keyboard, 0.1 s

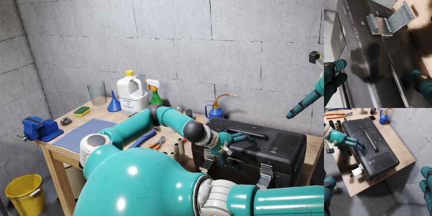R 359 373 745, -11 73 67, 86 -27 44, 126, tips 0 -75 146, 12 74 147, -12 74 147. L 215 651 920, 73 64 23, -61 77 -19, 96, tips 0 57 145, 12 -56 146, -12 -56 146. Camera 813, -5 42 90, 99 12 0

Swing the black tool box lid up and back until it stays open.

L> d1 f1 w2
